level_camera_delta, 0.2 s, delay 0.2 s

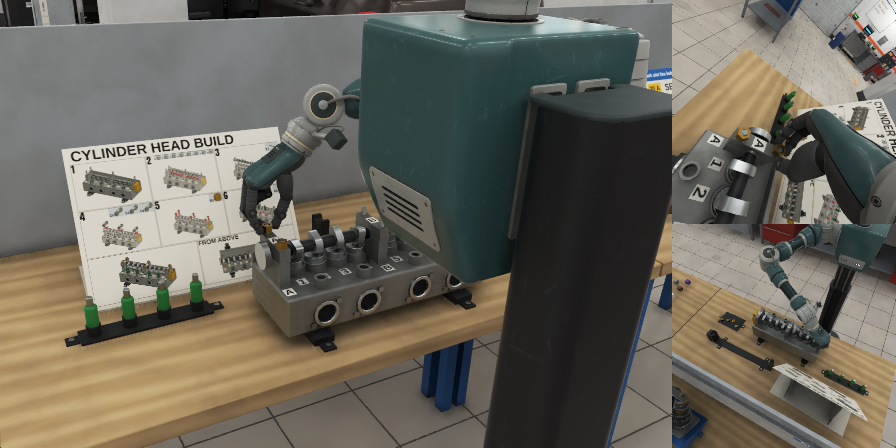R -104 464 1010, 0 100 0, -92 0 -39, 10, tips 14 35 124, 25 66 126, 6 55 124, -10 43 56, -22 42 51. Base. Camera 640, 1 42 91, 100 -3 0

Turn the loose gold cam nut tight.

R498501499500442500524t501490500i499505500m501521501r500498508l501498506
